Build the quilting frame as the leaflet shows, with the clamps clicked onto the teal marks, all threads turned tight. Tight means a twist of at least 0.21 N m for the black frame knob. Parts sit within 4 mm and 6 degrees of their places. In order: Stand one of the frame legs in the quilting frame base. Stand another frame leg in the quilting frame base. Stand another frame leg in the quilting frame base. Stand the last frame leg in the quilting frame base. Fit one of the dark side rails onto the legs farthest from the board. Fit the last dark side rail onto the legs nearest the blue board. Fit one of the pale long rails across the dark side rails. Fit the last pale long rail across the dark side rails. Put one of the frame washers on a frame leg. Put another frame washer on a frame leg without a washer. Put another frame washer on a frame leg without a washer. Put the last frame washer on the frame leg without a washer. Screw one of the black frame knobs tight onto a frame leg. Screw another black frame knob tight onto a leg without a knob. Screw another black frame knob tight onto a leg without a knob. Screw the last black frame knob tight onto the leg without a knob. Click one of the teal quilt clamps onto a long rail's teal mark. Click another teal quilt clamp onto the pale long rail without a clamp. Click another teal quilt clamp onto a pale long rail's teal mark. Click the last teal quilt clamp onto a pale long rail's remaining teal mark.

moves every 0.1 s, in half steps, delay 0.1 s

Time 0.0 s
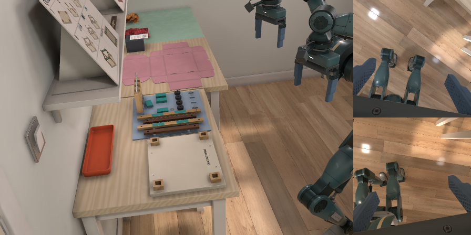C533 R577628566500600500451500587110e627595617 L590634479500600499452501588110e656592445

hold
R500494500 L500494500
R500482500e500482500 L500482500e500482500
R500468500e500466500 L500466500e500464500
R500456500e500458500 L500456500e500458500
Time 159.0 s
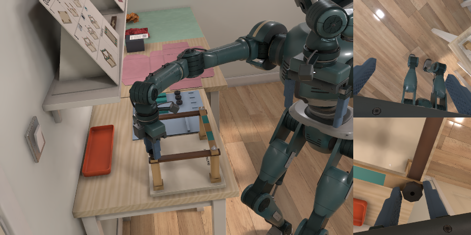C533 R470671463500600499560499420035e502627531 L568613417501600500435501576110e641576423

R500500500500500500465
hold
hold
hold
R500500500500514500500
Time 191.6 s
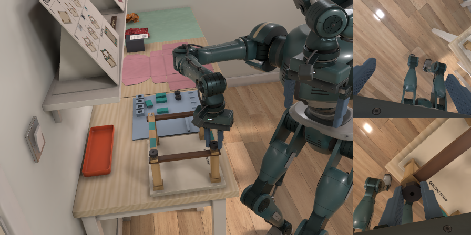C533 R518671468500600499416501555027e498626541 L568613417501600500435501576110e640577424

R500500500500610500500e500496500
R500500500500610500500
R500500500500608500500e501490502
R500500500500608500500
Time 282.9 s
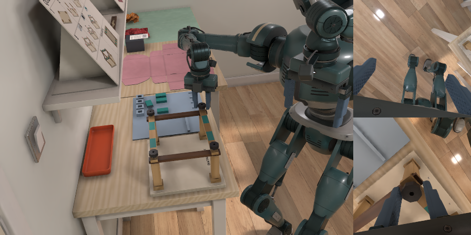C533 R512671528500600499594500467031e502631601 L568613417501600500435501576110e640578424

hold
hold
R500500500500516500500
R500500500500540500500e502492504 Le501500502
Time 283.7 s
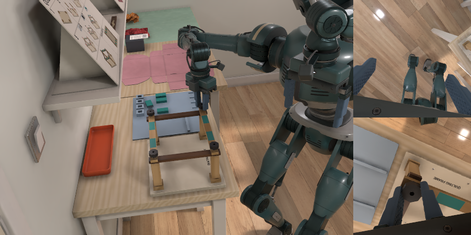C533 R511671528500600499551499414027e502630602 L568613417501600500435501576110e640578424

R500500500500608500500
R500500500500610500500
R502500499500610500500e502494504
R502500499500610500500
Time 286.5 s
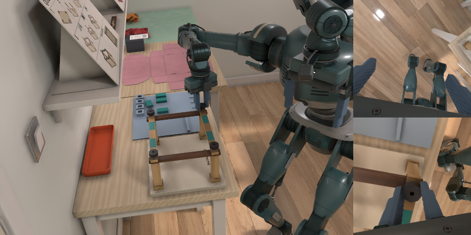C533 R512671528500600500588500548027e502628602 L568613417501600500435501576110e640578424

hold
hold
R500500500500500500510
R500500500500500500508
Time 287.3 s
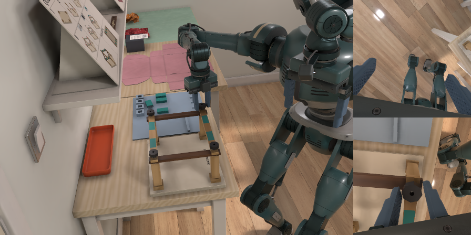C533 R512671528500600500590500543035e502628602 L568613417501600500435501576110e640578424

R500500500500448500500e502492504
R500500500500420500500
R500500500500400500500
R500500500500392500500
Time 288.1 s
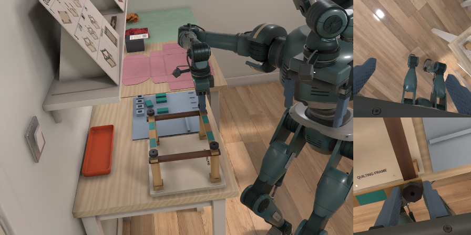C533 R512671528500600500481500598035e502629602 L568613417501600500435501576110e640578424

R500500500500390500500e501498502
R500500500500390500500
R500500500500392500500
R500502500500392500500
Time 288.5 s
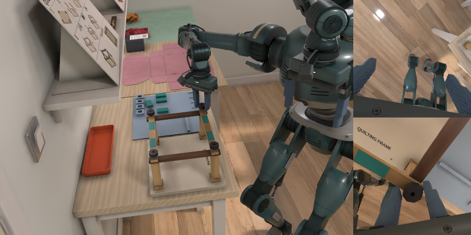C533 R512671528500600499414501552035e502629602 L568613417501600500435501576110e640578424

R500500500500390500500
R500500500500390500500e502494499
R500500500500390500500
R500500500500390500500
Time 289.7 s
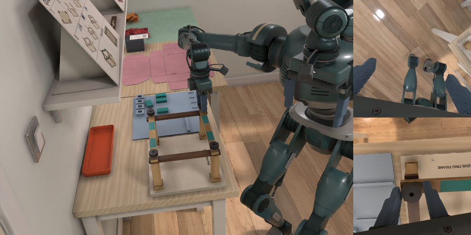C533 R512671528500600499548499412035e502631602 L568613417501600500435501576110e640578424

R500500500500394500500e503500501
R500500500500412500500
R500500500500434500500
R500500500500464500500
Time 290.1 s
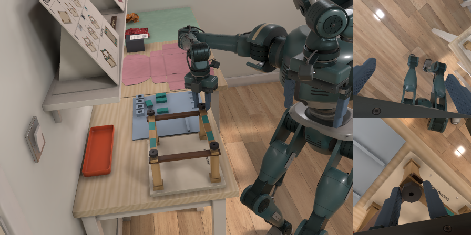C533 R512671528501600500592499461035e502631602 L568613417501600500435501576110e640578424

R500500500500488500500
R500500500
hold
R500500500500500500465
hold
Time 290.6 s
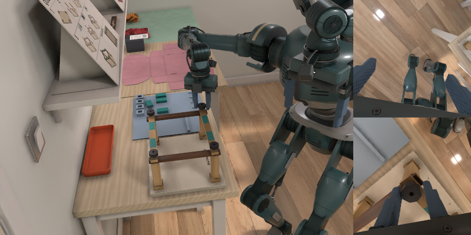C533 R512671528501600500594499467033e502631602 L568613417501600500435501576110e640578424

hold
hold
R500500500500506500500
R500500500500526500500
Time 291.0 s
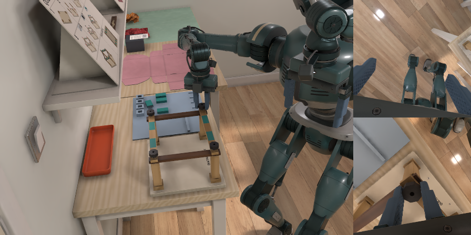C533 R512671528501600500594499465027e502631602 L568613417501600500435501576110e640578424

R500500500500552500500
R500500500500580500500
R500500500500600500500e502492504 Le498500501
R500500500500608500500
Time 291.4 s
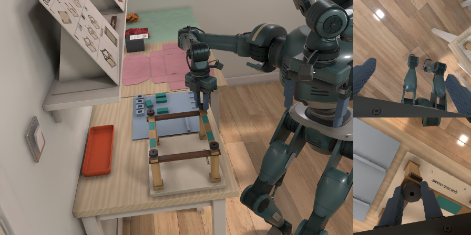C533 R511671528501600499560499420027e502630602 L568613417501600500435501576110e640578424

R500500500500610500500
R500500500500610500500
R500500500500608500500
R500500500500608500500
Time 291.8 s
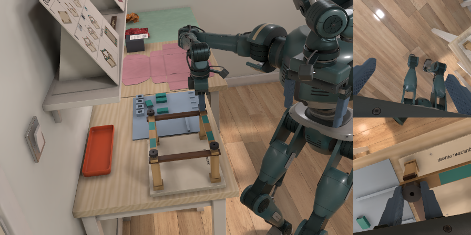C533 R511671528500600499491499400027e502630602 L568613417501600500435501576110e640578424

R500500500500610500500e502492499
R500500500502610499500
R500500500499610498500
R500500500499610498500
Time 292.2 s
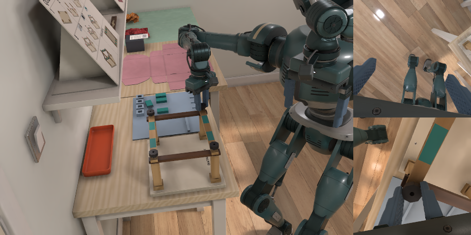C533 R511671528500600499414499448027e502629603 L568613417501600500435501576110e640578424

R501500497502610499500
R501500497502610499500
R500500500499608498500e504492503
R500500500497610499500
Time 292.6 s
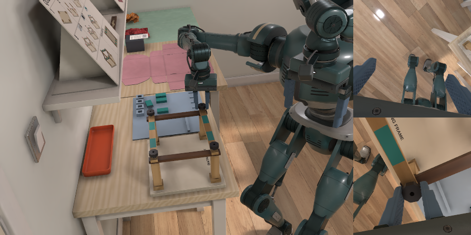C533 R511671528500600500402500519027e502630602 L568613417501600500435501576110e640578424

R500500500499610498500
R502502499499610498500
R502502499500604500500
R502500499500578500500
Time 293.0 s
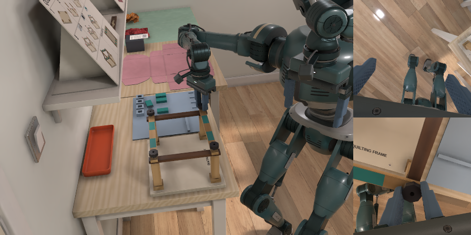C533 R511671528500600500456500590027e502629602 L568613417501600500435501576110e640578424

R500500500497550499500
R500500500497538499500
R499500498499536498500
R501500497500536500500
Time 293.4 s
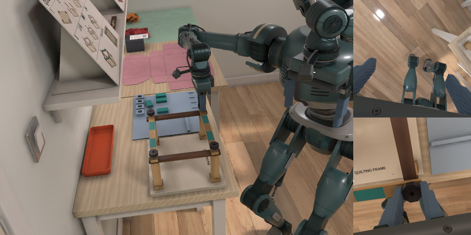C533 R511671528500600500486500599027e502629602 L568613417501600500435501576110e640578424

R501500497498542501500
R500502500497566499500e504492505
R500502500497594499500
R499502498498608501500
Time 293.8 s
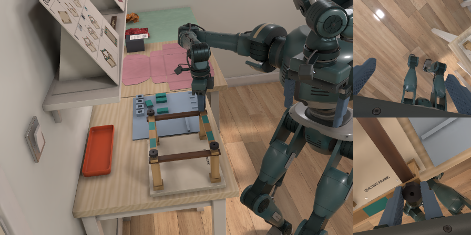C533 R511671528500600500529500596027e502628602 L568613417501600500435501576110e640578424

R499502498500606500500
R499502498498588501500
R500500500498566501500
R500500500498538501500
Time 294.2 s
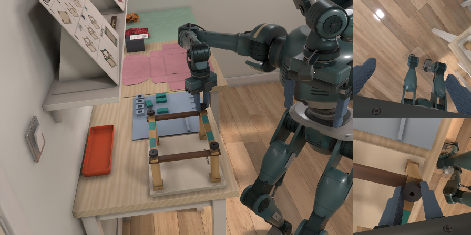C533 R512671528500600500588500548027e502628602 L568613417501600500435501576110e640578424

hold
hold
hold
R500500500498500501510
R500500500498500501508
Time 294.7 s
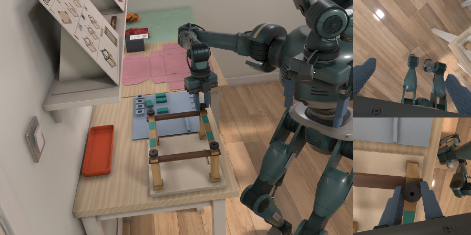C533 R512671528500600500590500543027e502628602 L568613417501600500435501576110e640578424

hold
hold
R500502500500486500500
R500502500500460500500
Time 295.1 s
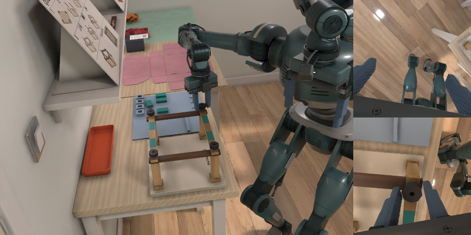C533 R512671528500600499590500544035e502628603 L568613417501600500435501576110e640578424

R500500500500432500500
R500500500500410500500e501498502
R499500498500396500500
R500498500500390500500
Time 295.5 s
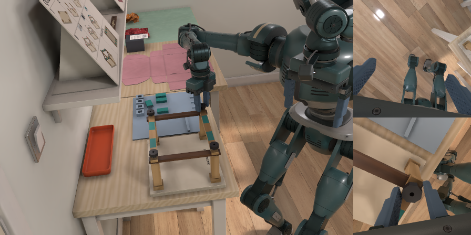C533 R512672528500600499552501585035e502628602 L568613417501600500435501576110e640578424

R500500500500390500500
R500500500500392500500
R500500500500392500500e501496502
R500500500500390500500
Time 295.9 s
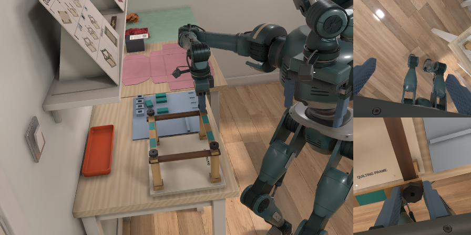C533 R512672528501600499471501596035e502629602 L568613417501600500435501576110e640578424

R500500500501390502500
R500500500501390502500
R500500500500390500500
R500500500500392500500
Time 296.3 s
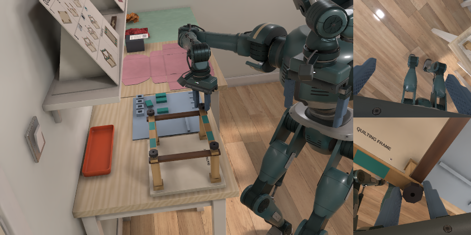C533 R512671528500600499414500552035e502629602 L568613417501600500435501576110e640578424

R500500500500392500500e501498502
R500500500500390500500
R500500500500390500500
R500500500500390500500
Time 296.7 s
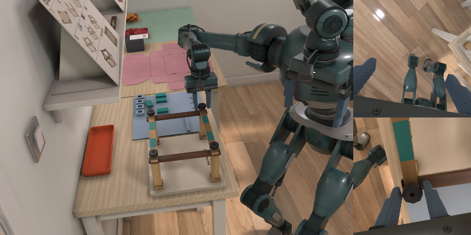C533 R512672528500600499404500471035e502629602 L568613417501600500435501576110e640578424

R500500500500392500500
R500500500500392500500e501500502
R500500500500390500500
R500500500498390501500
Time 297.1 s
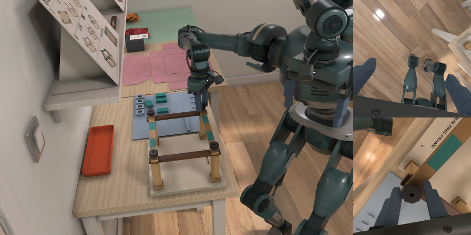C533 R512672528501600499467500406035e502630602 L568613417501600500435501576110e640578424

R500500500498392501500
R500500500500392500500e502496499
R500500500500390500500
R500500500500390500500
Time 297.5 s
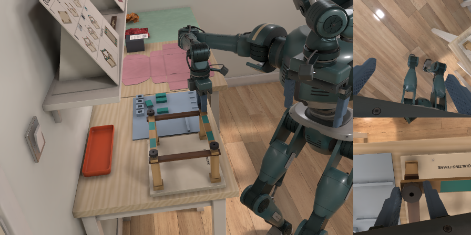C533 R512672528501600499548499412035e502630602 L568613417501600500435501576110e640578424

R500500500500402500500
R500500500498422501500
R500500500498448501500
R500500500500476500500
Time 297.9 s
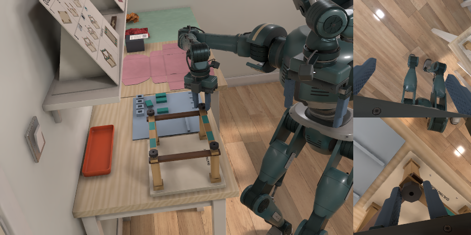C533 R512672528501600499590499457035e502631602 L568613417501600500435501576110e640578424

hold
hold
hold
R500500500500502500465
hold
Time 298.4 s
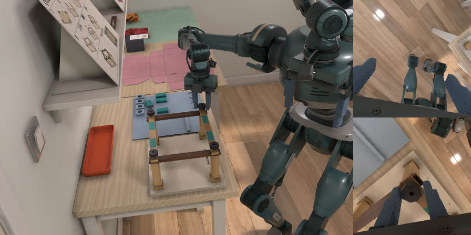C533 R512672528501600499594499467035e502631602 L568613417501600500435501576110e640578424

hold
hold
hold
hold
R500500500500508500500
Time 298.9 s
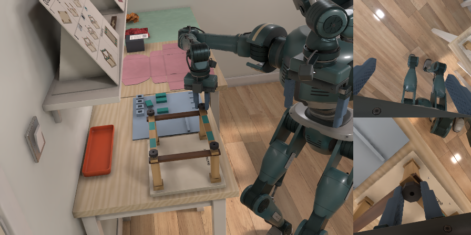C533 R512672528501600499594499466027e502631602 L568613417501600500435501576110e640578424

R500500500500520500500
R500500500500548500500
R500500500500582500500
R500500500500602500500e503494501
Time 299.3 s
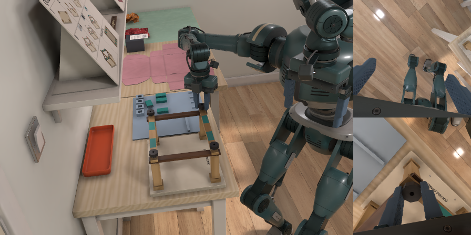C533 R511672528501600499581499442027e502631602 L568613417501600500435501576110e640578424

R500500500500608500500
R500500500502610499500
R500500500502608499500
R502500499500608500500
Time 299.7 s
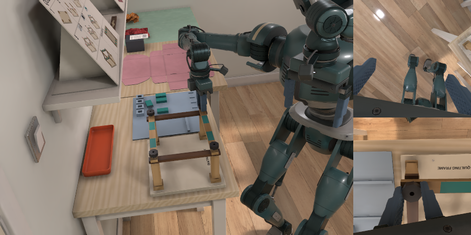C533 R511672528500600499512499401027e502631602 L568613417501600500435501576110e640577424

R502500499500610500500e501492502 Le500502500
R502500499499610498500
R500500500499610498500
R500500500499610498500
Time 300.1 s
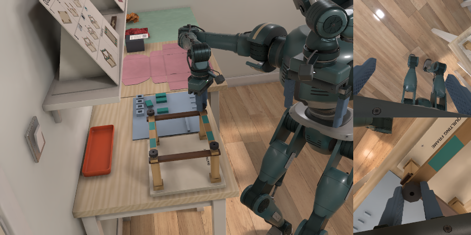C533 R511672528499600499443499418027e502630602 L568613417501600500435501576110e640578424

R502500499499610498500
R502502499499610498500
R501502497499610498500e502494504
R501502497499608498500
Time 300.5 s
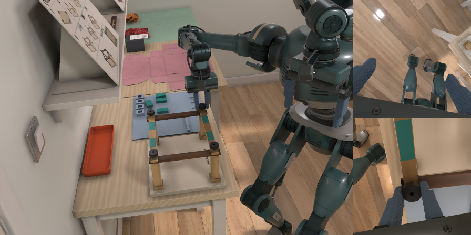C533 R511672528499600500401499488027e502630602 L568613417501600500435501576110e640578424

R499502498497610499500
R499502498497610499500
R499502498497610499500
R499502498497610499500
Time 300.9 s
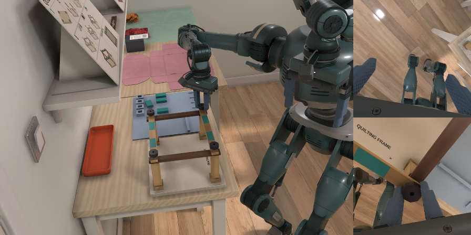C533 R512672528500600500424500565027e502629602 L568613417501600500435501576110e640578424

R499502498497610499500e503494507
R500502500497610499500
R498502501497610499500
R498502501497606499500
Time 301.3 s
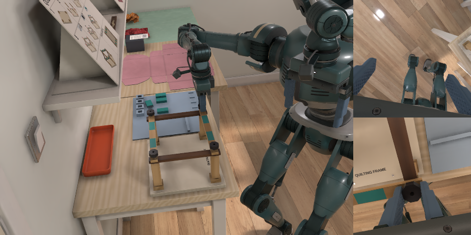C533 R512672528500600500497500600027e502628602 L568613417501600500435501576110e640578424

R498502501498600501500
R498502501498584501500
R498502501498564501500
R498502501500542500500
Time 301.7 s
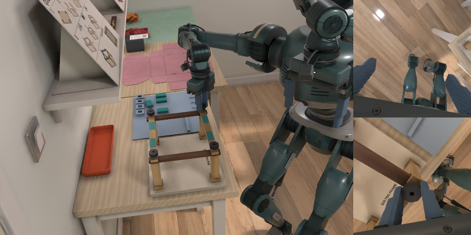C533 R512672528501600500568500573027e502629602 L568613417501600500435501576110e640578424

R498502501500520500500
hold
hold
R498502501500504500511
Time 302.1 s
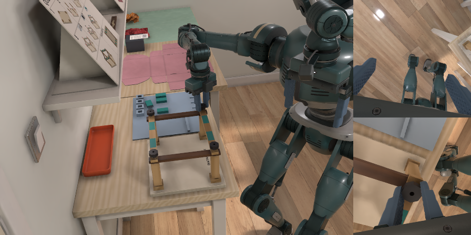C533 R512672528501600499576500564027e502629602 L568613417501600500435501576110e640578424

hold
hold
hold
hold
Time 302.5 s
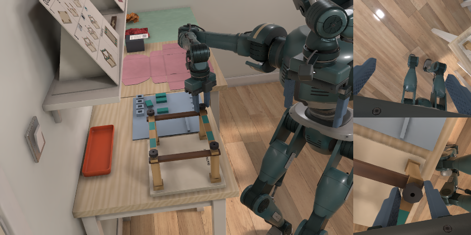C533 R511672528501600499578500563038e502629602 L568613417501600500435501576110e640578424

hold
R501496502
R498478505
R492464511500498500500
R478484528500484500500
